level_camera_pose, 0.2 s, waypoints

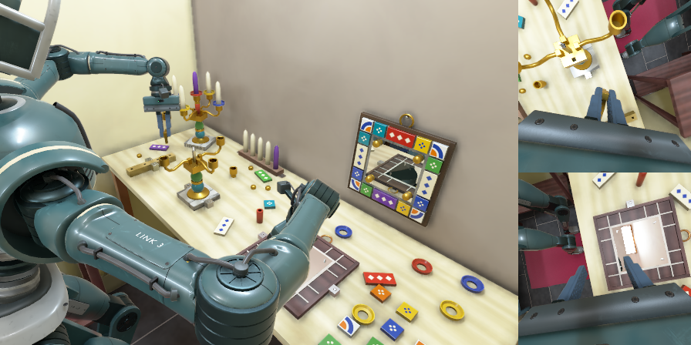R 54 556 559, -28 91 31, 74 0 67, 67. L -307 482 1015, 3 96 -27, -99 0 -14, 11. Base. Camera 707, 1 53 85, 100 -1 0
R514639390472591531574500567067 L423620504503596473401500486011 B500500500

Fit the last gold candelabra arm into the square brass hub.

L432618500513596477414500449000
